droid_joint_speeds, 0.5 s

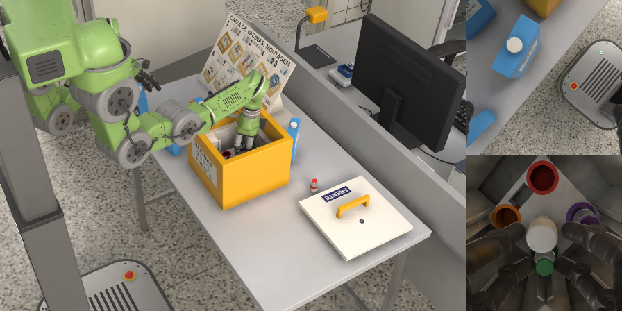R joints -16 9 56 24 40 -112 9, 545 -49 121, -7 5 -100, 72 69 -1, 29, tips 18 -23 147, 18 22 146, -18 16 148, -18 -16 149. L joints 29 -40 39 124 136 160 133, 318 214 228, 24 -32 -92, -78 -62 1, 126, tips 18 74 147, 18 -74 147, -18 -74 147, -18 74 147. Torso joints 793. Base. Camera -194 -1184 1355, 38 62 -68, 86 -51 1

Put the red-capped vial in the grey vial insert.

[0.08, -0.54, 0.61, 0.39, -0.05, -0.01, 0.27, 0.80, 0.000, 0.005, 0.000, 0.000, -0.006, 0.000, 0.000, 0.011, -0.002, 0.000, -0.010, -0.003, 0.00, 0.00, 0.00, 0.00, 0.00, 0.00, 0.00, 0.00, 0.000, 0.000, 0.000, 0.000, 0.000, 0.000, 0.000, 0.000, 0.000, 0.000, 0.000, 0.000, 0.000, 0.000, 0.000, 0.000]
